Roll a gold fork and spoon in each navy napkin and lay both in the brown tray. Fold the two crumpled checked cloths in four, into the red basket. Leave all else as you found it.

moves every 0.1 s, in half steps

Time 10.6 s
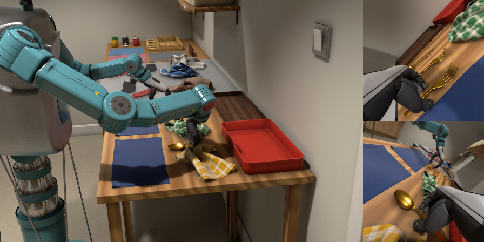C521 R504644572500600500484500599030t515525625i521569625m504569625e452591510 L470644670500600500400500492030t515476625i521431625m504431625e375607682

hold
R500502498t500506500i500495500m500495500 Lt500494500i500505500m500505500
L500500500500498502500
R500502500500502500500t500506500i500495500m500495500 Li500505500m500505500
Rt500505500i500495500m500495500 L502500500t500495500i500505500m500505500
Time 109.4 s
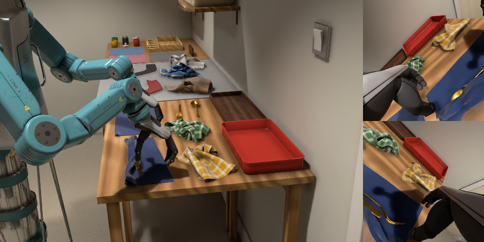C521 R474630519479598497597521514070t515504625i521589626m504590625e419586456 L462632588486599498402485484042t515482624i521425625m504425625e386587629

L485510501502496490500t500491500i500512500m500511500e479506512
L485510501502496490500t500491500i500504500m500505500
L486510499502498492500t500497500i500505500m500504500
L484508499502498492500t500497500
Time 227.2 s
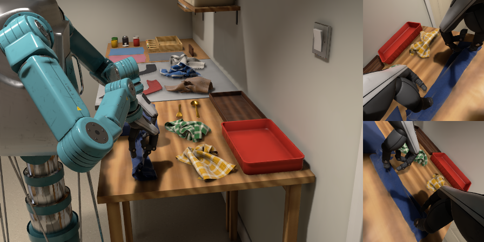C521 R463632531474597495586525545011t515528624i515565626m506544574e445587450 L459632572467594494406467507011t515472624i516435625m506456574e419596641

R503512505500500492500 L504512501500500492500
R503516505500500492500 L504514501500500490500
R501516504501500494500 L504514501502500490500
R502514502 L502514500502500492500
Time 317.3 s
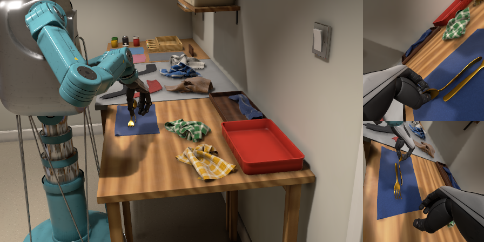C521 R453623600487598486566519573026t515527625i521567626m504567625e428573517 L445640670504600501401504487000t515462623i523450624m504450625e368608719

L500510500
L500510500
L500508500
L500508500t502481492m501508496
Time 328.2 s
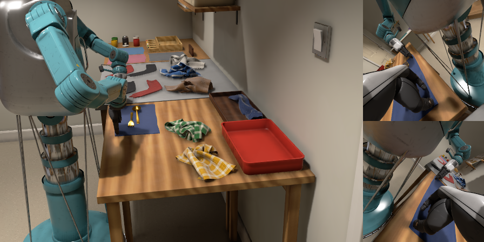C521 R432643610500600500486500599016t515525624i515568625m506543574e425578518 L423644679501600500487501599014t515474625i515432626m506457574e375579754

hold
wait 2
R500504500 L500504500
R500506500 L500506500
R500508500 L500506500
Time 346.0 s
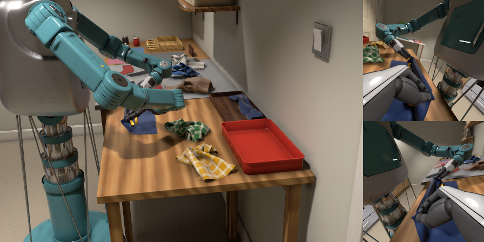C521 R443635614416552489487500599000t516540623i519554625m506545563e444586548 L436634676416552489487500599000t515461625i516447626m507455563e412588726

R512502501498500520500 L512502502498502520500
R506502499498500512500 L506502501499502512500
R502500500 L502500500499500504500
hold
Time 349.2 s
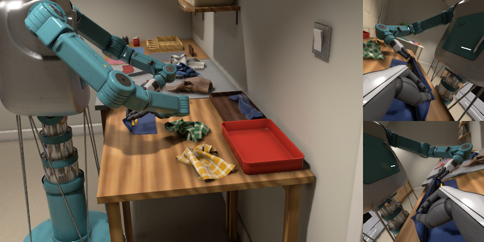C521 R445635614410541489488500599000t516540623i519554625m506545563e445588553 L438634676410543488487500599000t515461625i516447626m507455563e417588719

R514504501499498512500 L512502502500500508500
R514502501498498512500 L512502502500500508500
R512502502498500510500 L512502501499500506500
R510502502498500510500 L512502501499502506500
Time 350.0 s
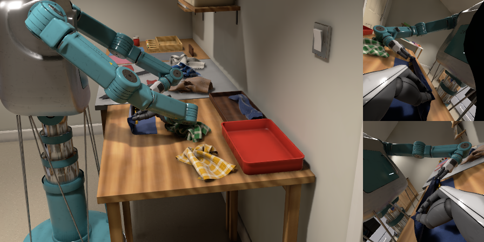C521 R449635615405527488488500599000t516540623i519554625m506545563e448588567 L442635677407534488487500599000t515461625i516447626m507455563e427582703

hold
hold
R504504499498498498500 L504504501501500496500
R508506500499498496500 L506504501501502494500e510492484
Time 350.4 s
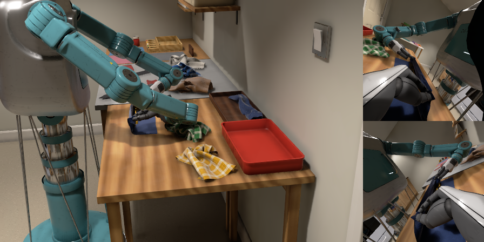C521 R450635615405529487487500599000t516540623i519554625m506545563e448588568 L442635677407536488487499599000t515461625i516447626m507455563e427582703

R510504502501500496500 L506504501501502494500e510490484
R508504502501500496500 L506504501501500494500
R506502501
hold
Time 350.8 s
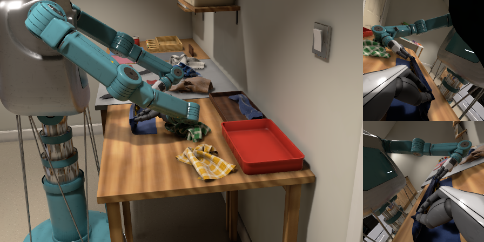C521 R452636615406531487487500599000t516540623i519554625m506545563e449587570 L444636677409539489488499599000t515461625i516447626m507455563e429581701

hold
hold
R504502499502500492500t501514495i500486494 L506504501499500494500t502482493i504520492m500500501
R511504498503500486500t500501498i498498498m500499505 L512506502501500488500t501496497i501505497m500501505
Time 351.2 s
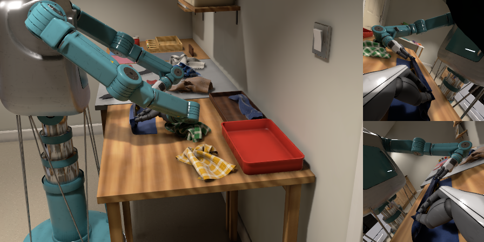C521 R452637615407534488487500599000t515540623i518554625m506545563e449587569 L444636677410542489487500599000t515461625i516447626m507455563e429581702

R515504497504500482500t500488501i497512501m500501507 L514504503501500486500t500511500i499488500m500502508
R515502499502500482500t500483501i498517501m500499509 L511502504501500486500t500517500i499486499m500500507
R513502499501502484500t500482502i499518501 L511502504501498486500t500519500i499479499
R513500499503500484500t499490500i499510500m500499504 L511502504501498484500t500511500i499487500m500500502
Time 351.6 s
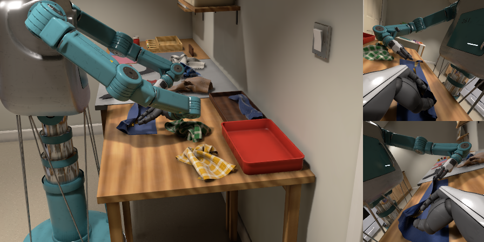C521 R455638615412546489487500599018t515524625i515570625m506544572e450586565 L447637678415551489487500599018t515477624i515431625m507455571e426582708

R513498499504500482500t500496500i500503500m500500502e506488473 L511500504501500484500t500503500i499494500m499500502
R513496499502500480500m500500502 L511496504501500484500m499501503
R513494499503500478500 L512494502501500484500i500501500
R512492501503500478500 L512494502502500482500e489492534
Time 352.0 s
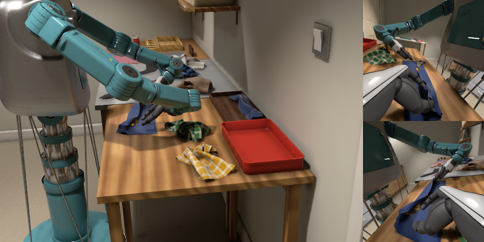C521 R458637615419557489487500599021t515522624i515572625m506543574e451583559 L450637679421560489487501599021t515478625i515428625m506457574e423583715

R512492501503500478500 L511494504502500480500m500500501
R510492500503500478500 L511492504502500480500
R508490500505500478500 L509490504502500480500
R506488499505500478500 L508490502502498480500
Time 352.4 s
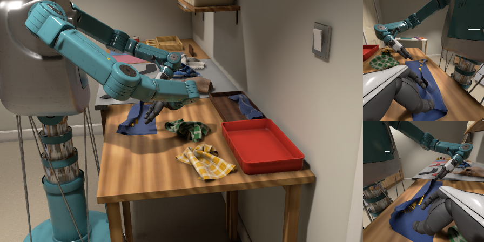C521 R461636615431572491487500599021t515522624i515572626m506543574e450581552 L453635679432573491488501599020t515478625i515428625m506457574e421581723

R504488499503502478500 L506490501502498480500
R504490499503502478500 L504490503502500480500
R504490499503500478500 L504490503502500480500
R502490498503500478500 L504490503502500480500
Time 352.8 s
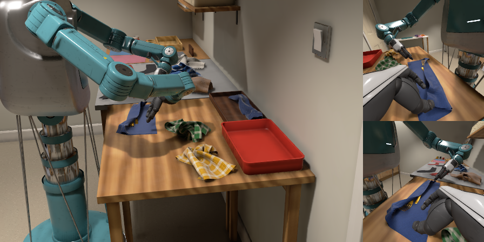C521 R462634615444582493487500599021t515522624i515572626m506543574e449579545 L454634680444583492487501599020t515478625i515428625m506457574e416581730

R502488498505500478500 L504488503502500480500
R502490498504500480500 L504488501502500480500
R504494501502500488500 L504494501502500488500
R502498502501500496500
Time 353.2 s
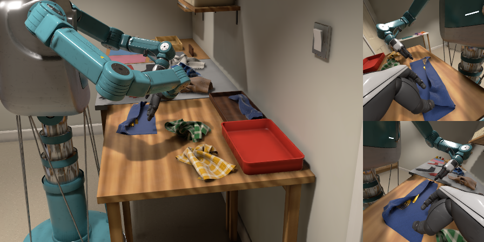C521 R463632615454588494487500599021t515522624i515572626m506543574e447577540 L455632680454588494487500599020t515478625i515428625m506457574e413580734

hold
hold
B499500500
B490500500
B476500500
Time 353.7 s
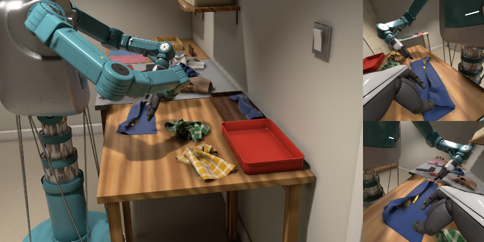C521 R462633615453588494487500599021t515522624i515572626m506543574e446577540 L454633680453588494487500599020t515478625i515428625m506457574e412580734

B461500500
B453500499
B452500499
B460500500
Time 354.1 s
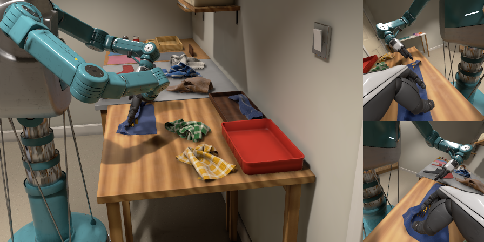C521 R443632610454588494487500599021t515522624i515572626m506543574e427577536 L435632676453588494488500599020t515478625i515428625m506457574e393580730

B474500500
B490500500
hold
hold
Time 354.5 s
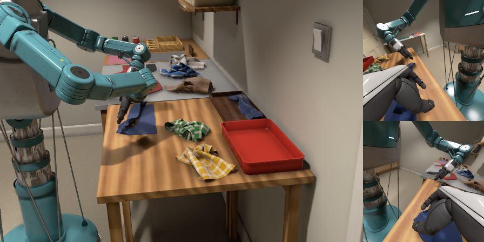C521 R436632609454588494487500599021t515522624i515572626m506543574e420577535 L428632675453588494488500599020t515478625i515428625m506457574e386580728

hold
hold
hold
hold
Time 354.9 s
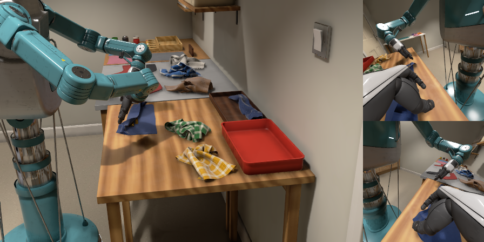C521 R436632609454588494487500599021t515522624i515572626m506543574e420577535 L429632675453588494488500599020t515478625i515428625m506457574e387580728

R498498502499514494500t500497500i500503500
R496496501499528485500t500492500i500508500
R496496499497534483500t500493500
R496496501497536483500
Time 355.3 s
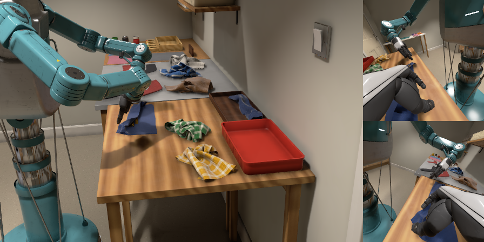C521 R436632609461592500504501600030t515516624i515578626m506543574e417576528 L428632675453588494488500599020t515478625i515428625m506457574e387580728

R495496503497536483500
R493496503497534483500
R495496503499534484500
R495496503499534484500
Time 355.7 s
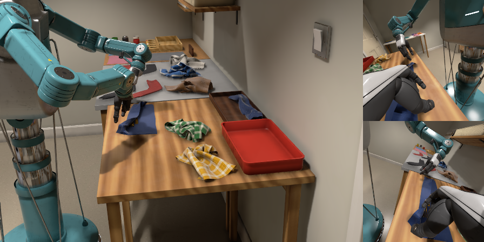C521 R436631610474596507530501595032t515515624i515580625m506543574e411574520 L428632675453588494488500599020t515478625i515428625m506457574e387580728

R495496503497534483500
R495496503497534483500
R495496503497534483500
R495496503497534483500
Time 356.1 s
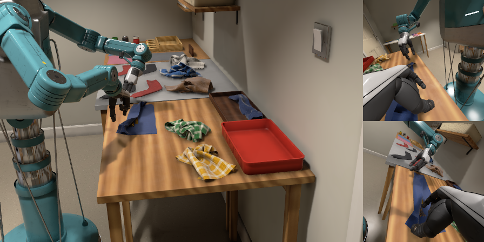C521 R435630611488599510553498585032t515515624i515580625m506543574e406576517 L428632675453588494488500599020t515478625i515428625m506457574e387580728

R495496503498534481500
R495498503498534481500
R497496505498536481500
R497496505499536484500
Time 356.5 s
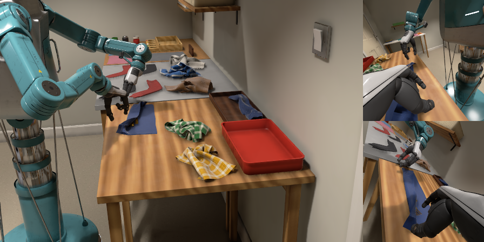C521 R434630612504599510572490569032t515515624i515580625m506543574e400583519 L428632675453588494488500599020t515478625i515428625m506457574e387580728

R497500505499536485500
R494504507499536487500
R494506509500536490500
R494506509502538492500
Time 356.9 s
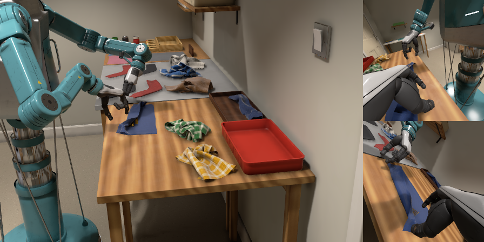C521 R434630613515599507587483547032t515515624i515580625m506543574e394594526 L428632675453588494488500599020t515478625i515428625m506457574e387580728

R494506507502538492500e476542546
R494508509500536492500e477540550
R494508509500536492500e476538554
R496508509502538492500
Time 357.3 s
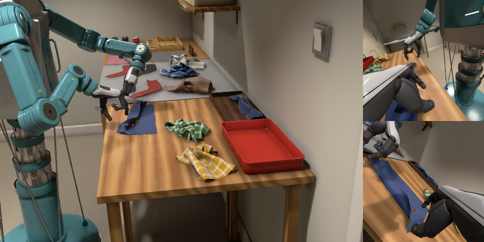C521 R433631615522597503595478521032t515515624i515580625m506543574e389602536 L428632675453588494488500599020t515478625i515428625m506457574e387580728

R494508509502538492500
R494508509500538492500
R494508509500536492500
R496508509502536492500
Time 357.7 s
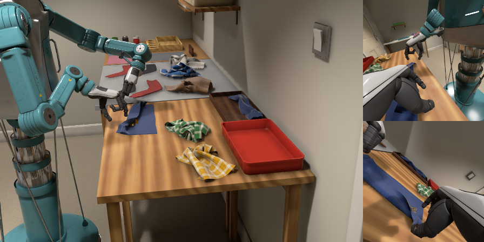C521 R432633616527596498596473497032t515515624i515580625m506543574e383609549 L428632675453588494488500599020t515478625i515428625m506457574e387580728

R496510509502538492500e450524565
R498514508499538494500e436522570
R497518504497538493500e454514564
R500520502497534493500
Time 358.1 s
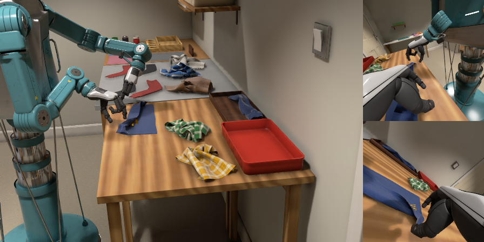C521 R431636618531595488589467467032t515515624i515580625m506543574e373613563 L428632675453588494488500599020t515478625i515428625m506457574e387580728

R500512500499522496500
R500504500
hold
hold
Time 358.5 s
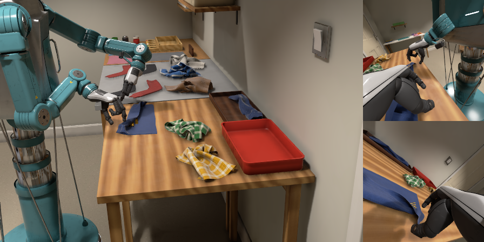C521 R431637618531594485584466458032t515515624i515580625m506543574e372613567 L428632675453588494488500599020t515478625i515428625m506457574e387580728

hold
hold
R506506499
R511512496500500502500
R513514495
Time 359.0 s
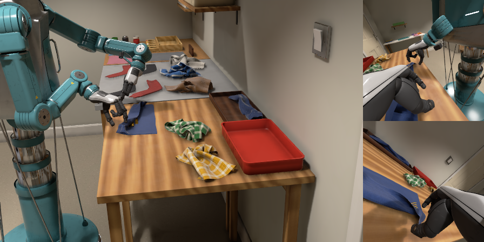C521 R433639617530594485585466459032t515515624i515580625m506543574e372613567 L428632675453588494488500599020t515478625i515428625m506457574e387580728

R513512495
R513510495
R513508495
R515506495
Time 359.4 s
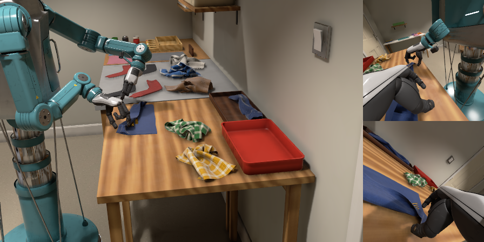C521 R436641616530594485585466459032t515515624i515580625m506543574e373613566 L428632675453588494488500599020t515478625i515428625m506457574e387580728

R518502493
R518500492
R516500493
R509500496500498500500
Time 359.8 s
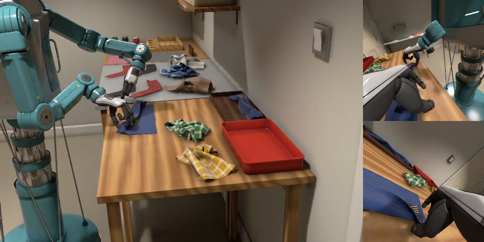C521 R439641615530594485585466459032t515515624i515580625m506543574e375613565 L428632675453588494488500599020t515478625i515428625m506457574e387580728

hold
hold
hold
R500494500502500502500t500506500i500495500
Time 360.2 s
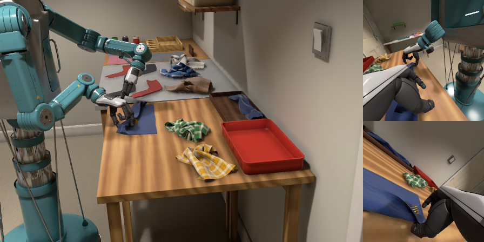C521 R439641615530594485585466459032t515515624i515580625m506543574e375613565 L428632675453588494488500599020t515478625i515428625m506457574e387580728

R500488498503498505500
R502484498505496507500t500506500i500495500
R500486498503496507500t500504500i500495500
R500488500503496507500t500504500i500495500
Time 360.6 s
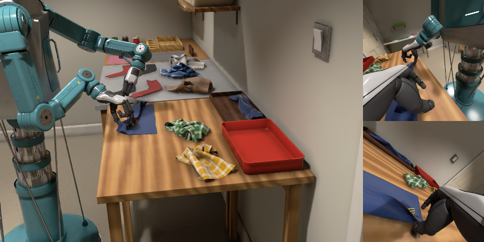C521 R439638614526596488587472461022t515521624i515573626m506543574e375613564 L428632675453588494488500599020t515478625i515428625m506457574e387580728

R502494500503496507500i500495500
R502496500503496507500t500504500i500495500
R500498500503496507500t500504500i500495500
R500498500503498507500t500504500i500495500
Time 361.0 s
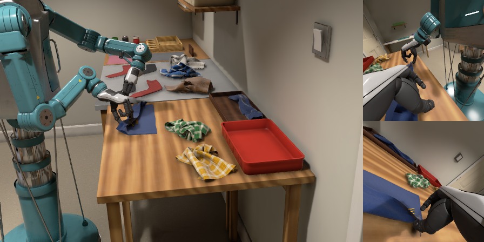C521 R439637614521597491590477463015t515526624i516567626m506543574e376613563 L428632675453588494488500599020t515478625i515428625m506457574e387580728

R502500500503498507500t500504500i500494500
R502500500503496507500t500504500i500494500
R500500500503496507500t500505500i500494500
Ri500494500
